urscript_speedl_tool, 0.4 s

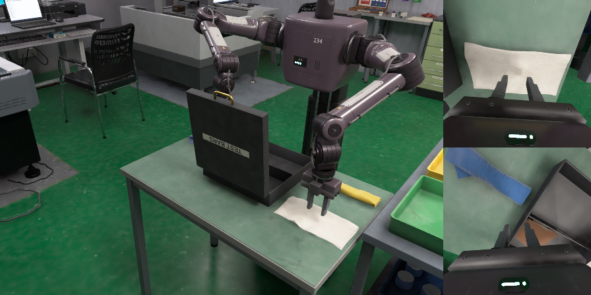R 12 673 1341, 0 100 0, 99 0 -11, 31. L 314 745 954, 0 100 0, 74 0 -67, 40. Base. Camera 797, 1 48 88, 100 -1 0

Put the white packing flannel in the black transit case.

speedl(in_tool([0.090, -0.043, 0.003, -0.01, 0.01, -0.68]), a=5) # right
rq_move(163) # right
speedl(in_tool([-0.001, 0.000, 0.033, 0.00, 0.00, 0.00]), a=5) # left
rq_move(162) # left
set_base([0.000, 0.000, 0.000])
